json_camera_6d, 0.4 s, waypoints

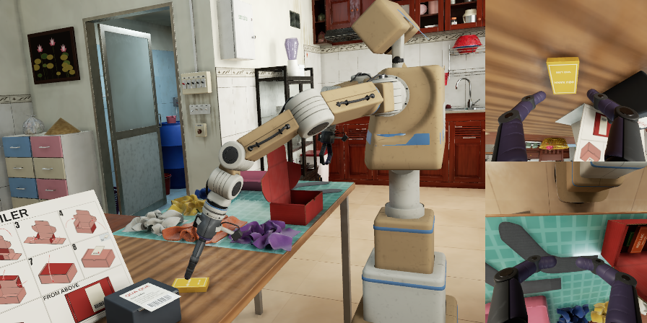R 357 16 1854, -8 99 9, -49 4 -87, 27, tips 0 -22 130, 0 22 130. L -129 267 1088, -37 91 17, -6 16 -98, 66, tips 0 42 146, 0 -41 147. Base. Camera 1287, -7 -98 -16
{"right": {"position": [0.357, 0.016, 1.854], "rotation": [0.869, 0.108, -0.483, -0.489, 0.037, -0.871], "gripper": 0.027, "thumb": [0.000, -0.022, 0.130], "index": [0.000, 0.022, 0.130]}, "left": {"position": [-0.129, 0.267, 1.088], "rotation": [0.927, 0.375, 0.003, -0.062, 0.162, -0.985], "gripper": 0.066, "thumb": [0.000, 0.042, 0.146], "index": [0.000, -0.041, 0.147]}, "base": [0.000, 0.000, 0.000]}

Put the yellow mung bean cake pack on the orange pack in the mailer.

{"right": {"position": [0.356, 0.016, 1.854], "rotation": [0.869, 0.109, -0.483, -0.489, 0.036, -0.872], "gripper": 0.027, "thumb": [0.000, -0.022, 0.129], "index": [0.000, 0.022, 0.130]}, "left": {"position": [-0.138, 0.312, 1.096], "rotation": [0.926, 0.377, 0.004, -0.061, 0.160, -0.985], "gripper": 0.069, "thumb": [0.000, 0.043, 0.146], "index": [0.000, -0.043, 0.147]}, "base": [0.000, 0.000, 0.000]}
